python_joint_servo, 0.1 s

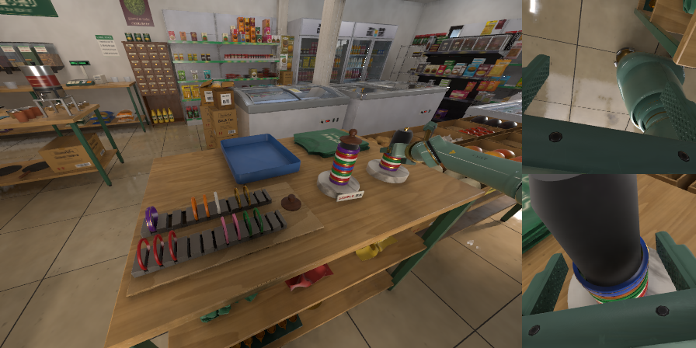R joints 98 79 -91 63 -138 29 40, 629 -751 106, 75 -51 -43, -56 -83 1, 87. L joints 168 68 -129 109 164 -130 84, 433 378 230, -1 0 -100, 0 -100 0, 110. Torso joints 189. Base. Head -20 34. Camera 219 -30 420, 78 -28 -56, -34 -94 0
right.servo_j([1.719, 1.372, -1.585, 1.104, -2.401, 0.509, 0.700])
right.gripper.move(0.087)
left.servo_j([2.939, 1.190, -2.245, 1.906, 2.858, -2.274, 1.463])
left.gripper.move(0.110)
torso.move(0.189)
base.move(0.000, 0.000, 0.000)
head.move(-0.343, 0.591)

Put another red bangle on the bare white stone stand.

right.servo_j([1.720, 1.397, -1.580, 1.147, -2.430, 0.528, 0.718])
left.servo_j([2.941, 1.191, -2.245, 1.907, 2.859, -2.275, 1.465])
